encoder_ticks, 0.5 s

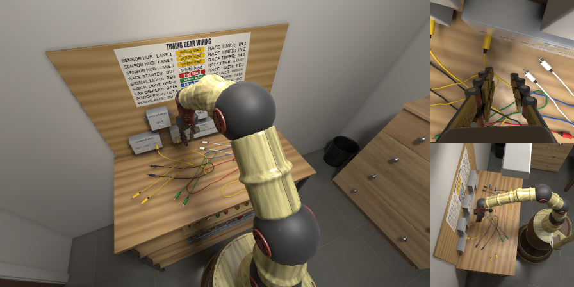R joints -5 15 24 84 2 47 -13, 678 66 120, 17 4 -98, 29 -96 1, 29. Torso joints 66. Base. Head -22 48. Camera 50 163 776, 62 -25 -74, -37 -93 0
1991,2213,2321,3004,2076,2586,1898,29,66,0,0,2048,1801,2592

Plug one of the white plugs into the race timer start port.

2103,2232,2331,2989,2174,2627,1318,29,66,0,0,2048,1803,2592
